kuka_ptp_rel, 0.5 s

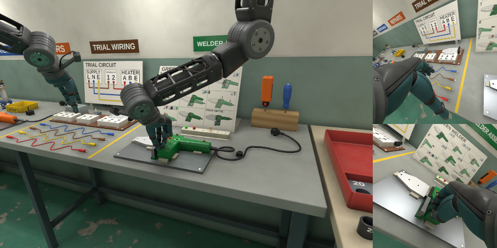R joints 6 6 -103 79 -27 -101 134, 113 25 65, 8 -2 -100, 87 -49 8, 4, tips 15 37 124, 24 56 126, 6 56 126, -10 40 67. L joints -55 62 -15 130 -28 -44 100, 223 300 195, 5 -14 -99, -97 -25 -1, 96, tips 15 12 123, 21 -106 124, 4 -106 125, -13 -107 122. Torso joints 638. Base. Camera -571 6 399, 93 -10 -36, -13 -99 -4

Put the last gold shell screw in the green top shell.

R: GRIP(13.7)
R: SET_thumb({thumb_x 0.1, thumb_y -5.6, thumb_z -0.5})
R: SET_index({index_x 0.7, index_y 5.7, index_z 0.5})
R: SET_middle({middle_x 0.3, middle_y 4.9, middle_z 0.7})
